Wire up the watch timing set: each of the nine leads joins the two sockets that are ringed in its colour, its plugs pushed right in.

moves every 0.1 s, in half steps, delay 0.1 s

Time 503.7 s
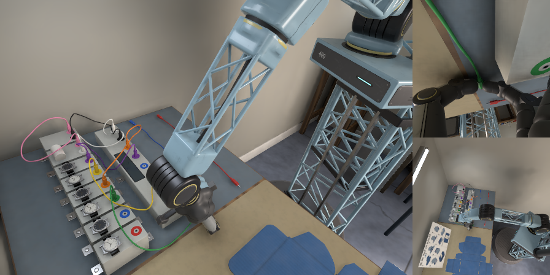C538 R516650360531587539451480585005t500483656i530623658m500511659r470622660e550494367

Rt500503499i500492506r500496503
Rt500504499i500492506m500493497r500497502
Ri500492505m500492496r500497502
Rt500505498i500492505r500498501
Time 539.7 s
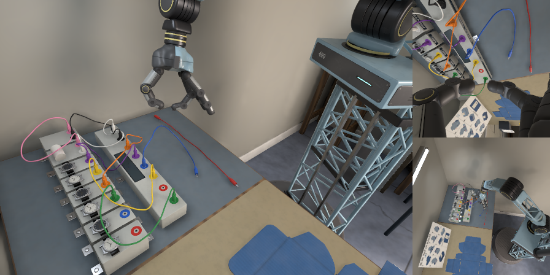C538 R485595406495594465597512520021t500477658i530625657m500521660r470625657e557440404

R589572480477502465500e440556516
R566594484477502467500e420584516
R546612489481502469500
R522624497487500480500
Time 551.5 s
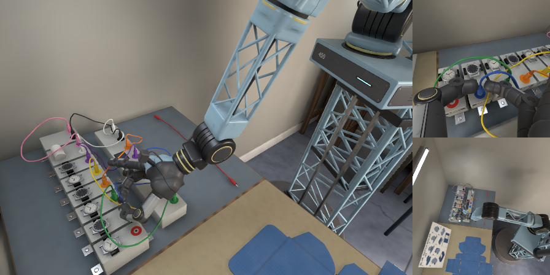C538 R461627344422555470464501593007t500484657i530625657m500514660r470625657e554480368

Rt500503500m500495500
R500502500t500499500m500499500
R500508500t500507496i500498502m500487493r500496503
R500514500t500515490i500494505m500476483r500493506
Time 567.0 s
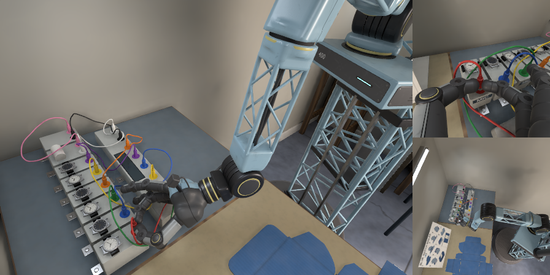C538 R473631334413542473471500596003t500484659i530595676m500511661r470594676e551489367

R500504500t500522484i500501500m500467474r500502499
R500502500498500500500t500514490i500512494m500478484r500512494
R500500500t500503496i500520489m500496495r500517491
R500498500t500497499i500517490m500505499r500522486
R500492500t500497499i500516489m500507499r500516489
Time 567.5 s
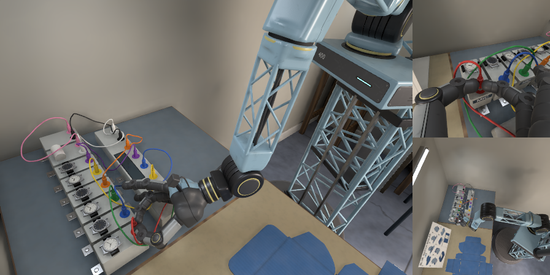C538 R473631334413542473471501596004t500484659i530609669m500511661r470607670e551489367

R498484500t500497499i500513489r500514489
R498478500t500498500r500509493
R496478500i500506495m500501500r500507495
R492484498m500499500
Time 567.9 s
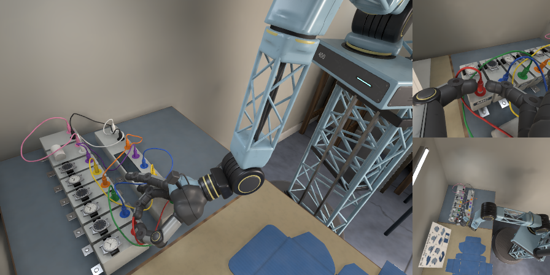C538 R473628334413542473471501596013t500481658i530623658m500517660r470624658e551486368

R488494498m500499500r500500499e504498496
R490498498r500499501e504502494
Rr500501499e504500496
hold
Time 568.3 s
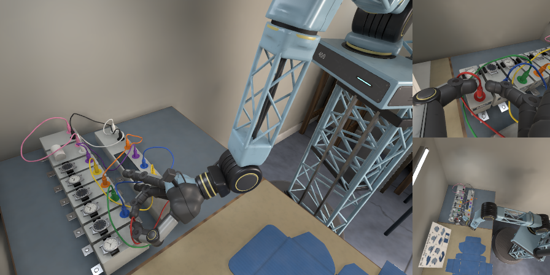C538 R471627333413542473471501596013t500481658i530625657m500517660r470623659e552485368

R500500500r500502498
hold
Rt500502500m500498500r500501499
Rt500505500m500495500
Rm500495500
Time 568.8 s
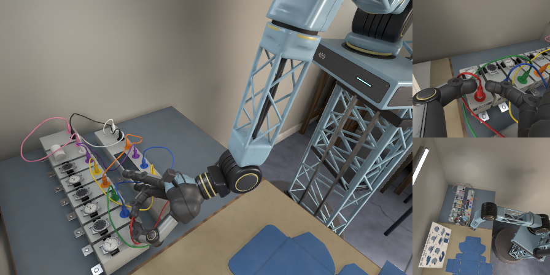C538 R471627333413542473471501596012t500481658i530625657m500516660r470623658e552485368

Rt500505500m500495500
Rt500504500m500495500
R500502500t500499500m500499500
R500506500t500507495i500496503m500487492r500499500
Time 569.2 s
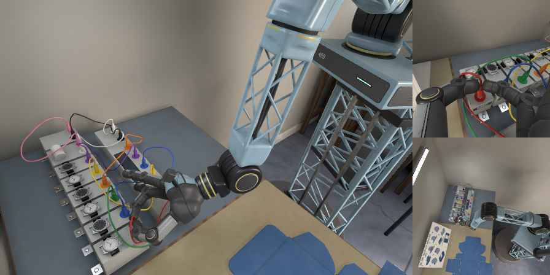C538 R471627333413542473471501596003t500486658i530625657m500512661r470623659e552485368

R500512500t500515490i500493506m500475483r500496503
R500516502t500521486i500493506m500468476r500493506
R500520502i500492506m500470477r500494505
R500524502t500519488i500492506r500495504
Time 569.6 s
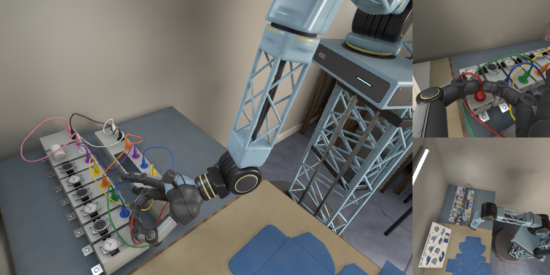C538 R471628333413542473471501596000t500487656i530619661m500509659r470616665e552486367

R502528500i500492506m500470478r500495503
R502530502i500492505r500496503
R500528502i500492505r500497502
R500530502i500492505r500495503
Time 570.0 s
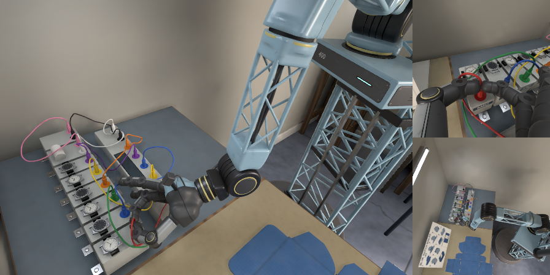C538 R471629333413542473471501596000t500487656i530610668m500509658r470610669e551488367

R500534502i500492505r500498501
R502536502i500492504r500498501
R502538502i500495502r500497502
hold
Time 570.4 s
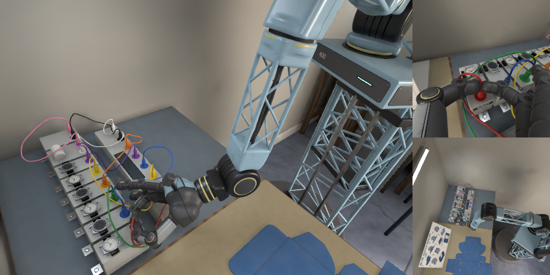C538 R470630333413541473471501596000t500488655i530601674m500510658r470606671e551489367

Ri500496501
Rm500470480r500499500
hold
hold
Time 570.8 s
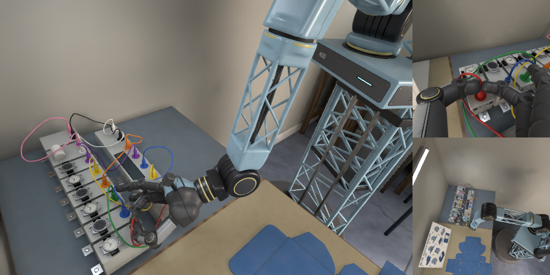C538 R470630333413542473471501596000t500488655i530595676m500510658r470603673e551488367

R500526502500500500500t500516491i500503499m500473482r500503498
R498514500t500506497i500512494m500487493r500511493
R498506500498500502500t500494501i500522488m500505500r500516489
R500496500t500489502i500521487m500511502r500515489
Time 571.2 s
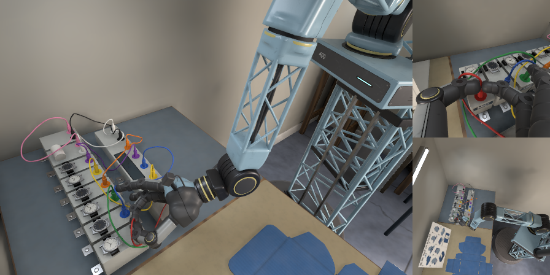C538 R470629333413542473471502596000t500487655i530598675m500510658r470606671e551488368

R506474502t500489503i500516489m500513503r500513490
R514444506t500491502i500512491
R528414511t500496501m500504501e530418513
R536398513500500500500m500499500e540398519
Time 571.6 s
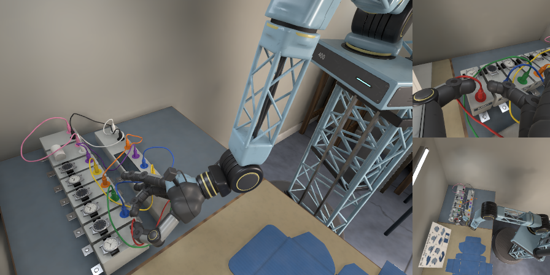C538 R472624333413541472471502596021t500477658i530620661m500521660r470623658e552483369

R542392515498498494500m500499500e541386533
R543396521496496490500t500501500
R539412529495490480500
R539432533491484468500
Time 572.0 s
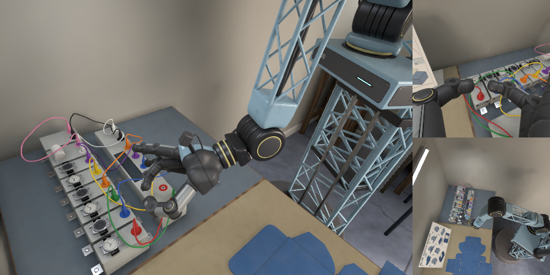C538 R480602336415544471469505595022t500476658i530624657m500521660r470624657e560460376

R537446539491482462500e505400616
R535460545495484462500e509418606
R537472543497484462500e505434604
R533482543499486464500e495448604
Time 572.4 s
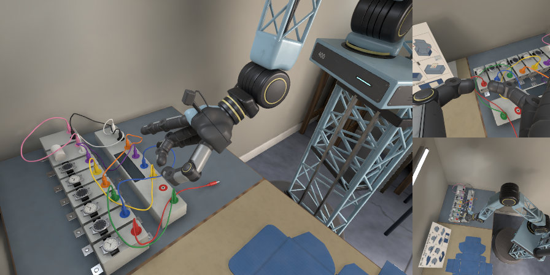C538 R489591343431560460462518591021t500477658i530624657m500521660r470624657e562440397

R525490541503488468500
R521498537503490470500
R521502531503490472500
R521502535505490472500
